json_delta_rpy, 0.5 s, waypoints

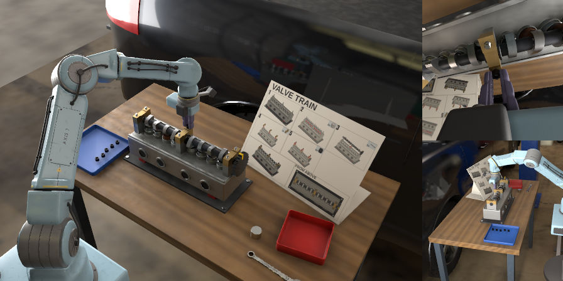R 624 12 192, 1 0 -100, 5 100 0, 12. Base. Camera -224 -666 1030, 63 44 -64, 57 -82 0

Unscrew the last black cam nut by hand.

{"arm": {"position": {"x": 4.6, "y": 2.2, "z": 0.1}, "rotation": {"roll": -0.2, "pitch": 0.5, "yaw": 49.4}, "grip": 0.00}, "base": {"forward": 0.0, "left": -0.1, "turn_left": 0.0}}
